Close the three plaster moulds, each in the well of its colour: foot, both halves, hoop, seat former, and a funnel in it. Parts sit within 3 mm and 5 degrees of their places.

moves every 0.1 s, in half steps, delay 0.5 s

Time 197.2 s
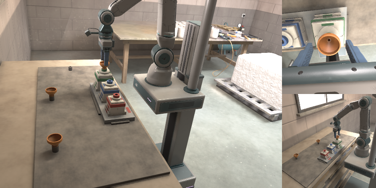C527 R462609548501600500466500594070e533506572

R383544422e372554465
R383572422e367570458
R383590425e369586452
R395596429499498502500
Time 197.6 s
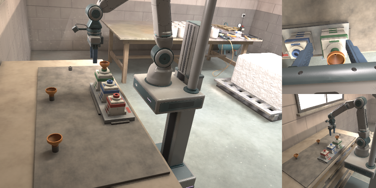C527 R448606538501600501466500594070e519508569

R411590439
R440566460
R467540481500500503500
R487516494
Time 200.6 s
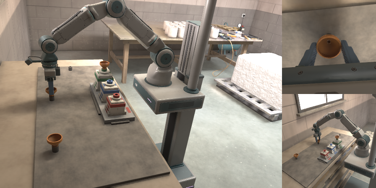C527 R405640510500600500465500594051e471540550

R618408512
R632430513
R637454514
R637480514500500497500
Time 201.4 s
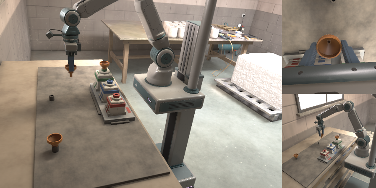C527 R433608513499600500466500594051e497518558

R585510509
R550512504
R523512503
hold
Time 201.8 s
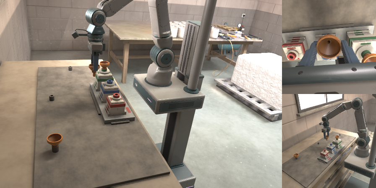C527 R459607515500600500466500594051e518509564

hold
hold
hold
R500504500
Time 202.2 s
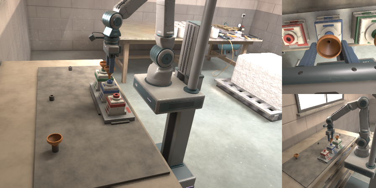C527 R475609517500600500465500594051e531506568

R502510501
R502514501
R499516502
R499518502
R500520500
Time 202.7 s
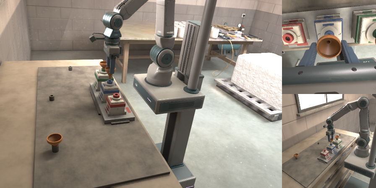C527 R475609517500600500465500594051e531506568

R500522500
R500520500
R500516500
R500510500
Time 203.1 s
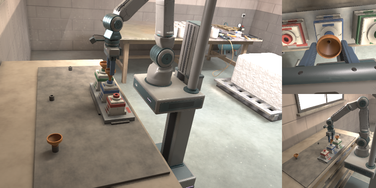C527 R475612517500600500465500594051e530507567

hold
hold
R500502500500500500513
hold
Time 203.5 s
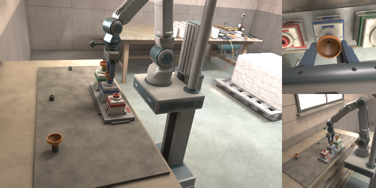C527 R475616518500600500465500594051e528507566

hold
hold
hold
hold
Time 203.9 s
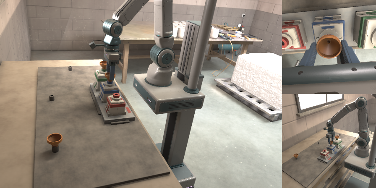C527 R475617517500600500465500594051e527507566

R500486500
R500474500500500500506
R498458499
R496454492
R488468467500500503500
R477486439499500504500
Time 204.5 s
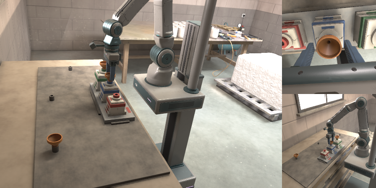C527 R475617517500600500465500594064e527507566

R464500404498500506500
R455500383497500508500
R451502372497500508500
R451500369497500508500
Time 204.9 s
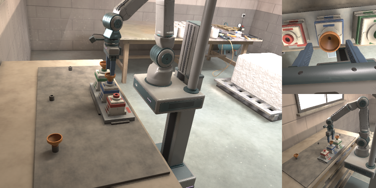C527 R475609516500600500466500594070e530506567

R449502368495500509500
R451500369495500509500e432548425
R451500369495500509500
R448502369495500509500
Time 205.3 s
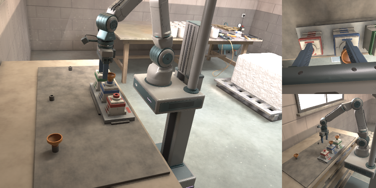C527 R466609494495600499465499594070e516511557

R448514369495500509500
R449530368495500509500
R449558368497500510500
R451580372497500510500
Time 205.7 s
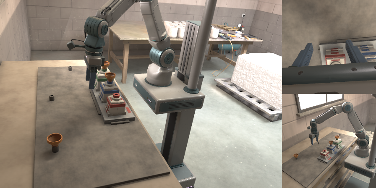C527 R457609471490599497466500594070e505517546

R457592384497500508500
R460588402497500508500
R473564435
R486538463496498505500
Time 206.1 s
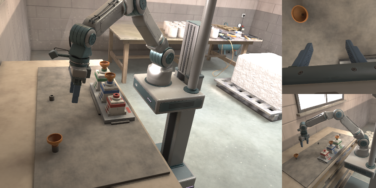C527 R446614441484599494466500594070e493538521

R494512485
hold
hold
hold
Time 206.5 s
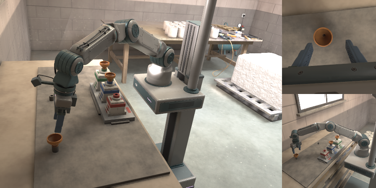C527 R439629423480598494466499594070e490558506

hold
hold
R500512503
R500522503
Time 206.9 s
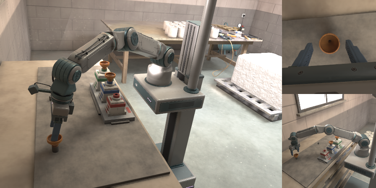C527 R438633419479597492465500594070e490566502

R500536503
R500540500
R500534500
R500518500
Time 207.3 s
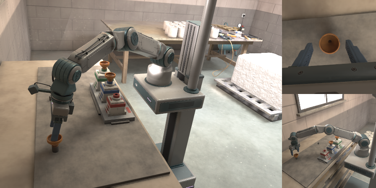C527 R438633420479597492465500594070e490565502

R500506500
hold
R500500500500500500477
hold
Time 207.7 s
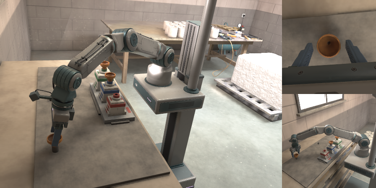C527 R438640420479597492465500594070e489567502

hold
hold
hold
hold
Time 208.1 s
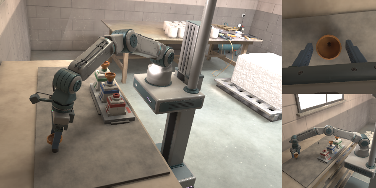C527 R438641420479597492465500594065e489568502

R500490500
R500474500
R500446503
R505422509501498498500
R517406527500492500500
R534404547500484500500
R554406576500474500500e517364591
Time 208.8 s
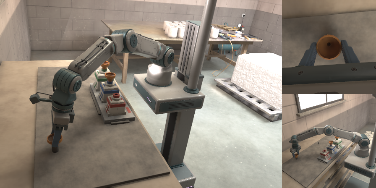C527 R438641420479597492465500594051e489567502

R568414598501468498500e524362611
R575440608501466498500
R577468612501464498500
R578490611501464498500
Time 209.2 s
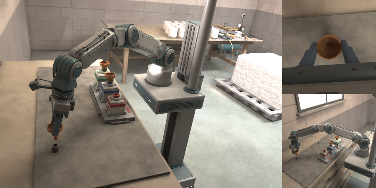C527 R440625423479597491462500593051e491553508

R578496611501464498500
R578498611501464498500
R578500611501462498500
R578500611501462498500
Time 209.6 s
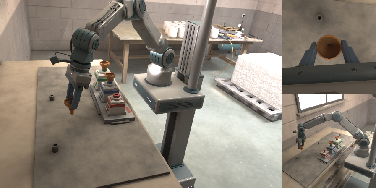C527 R453610442481597487443500582051e498528530

R576500607501464498500
R564506590501470498500
R548510569501478498500
R527514540501486498500
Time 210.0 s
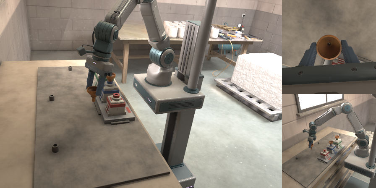C527 R467609461485597483426500568051e506517545

R513510518
R505506504500498500500
R500502500
hold
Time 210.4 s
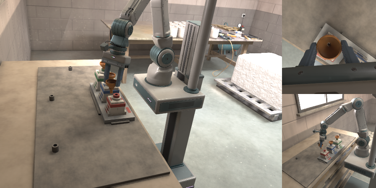C527 R482610482489597480412500548051e522508561

hold
R502506501
R502510501
R502514501
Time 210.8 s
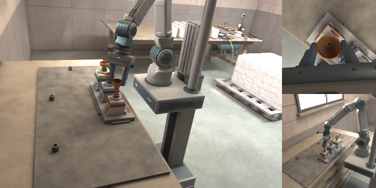C527 R486612488491598480410500543051e527507564

R500516500
R500520500
R500520500
R500520503
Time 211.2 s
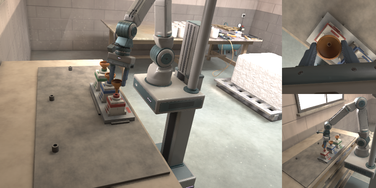C527 R486613488491598480409500543051e527507563

R500520503
R500516500
R500512500
hold
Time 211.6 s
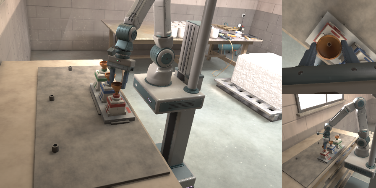C527 R486617488491598480409500542051e524508562

hold
R500500500500500500513
hold
hold
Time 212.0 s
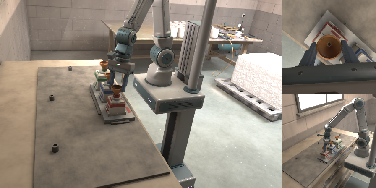C527 R486620488491598480410500543051e522508561

hold
hold
hold
R500492503
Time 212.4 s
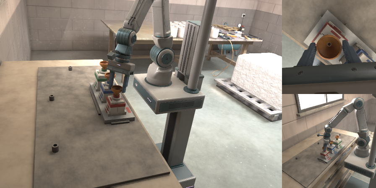C527 R486620488491598480410500543064e522508561

R502478507500500500540
R505450519500500500540
R509428530500500500540
R515412545500500500510
R519410556
R520410562
R518414558
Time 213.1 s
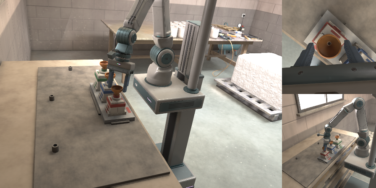C527 R486618488491598480409500542069e524508562

R515432545
R509456533
R505482519
hold
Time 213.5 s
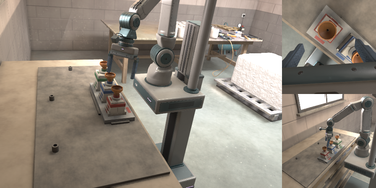C527 R489602497491598480410500543110e543506570

hold
hold
hold
hold
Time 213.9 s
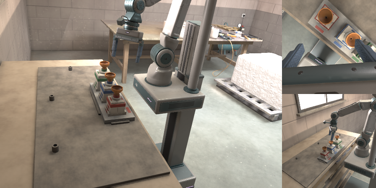C527 R492589506491597480409500543110e559507575

hold
hold
hold
hold
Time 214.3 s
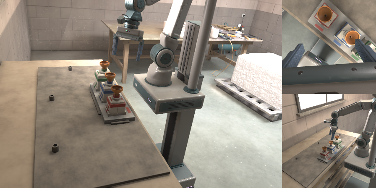C527 R492588507491598480410501543110e560508576

hold
hold
hold
hold
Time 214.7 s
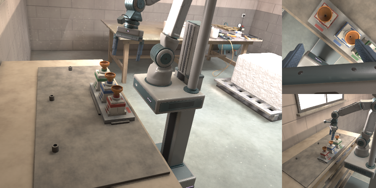C527 R492588507491598480410500543110e560508576

hold
hold
hold
hold
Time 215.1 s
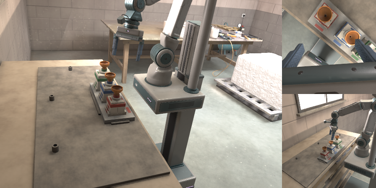C527 R492588507491598480410500543110e560508576

done
